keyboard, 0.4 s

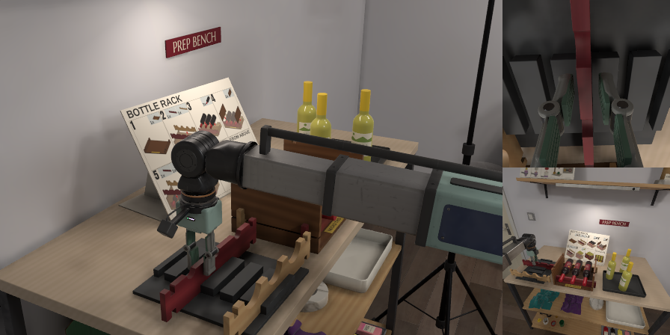R -97 581 925, 0 100 0, -87 0 49, 24. Camera 642, 0 38 93, 100 0 0

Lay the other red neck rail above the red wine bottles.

> d1 f4 s1 x24
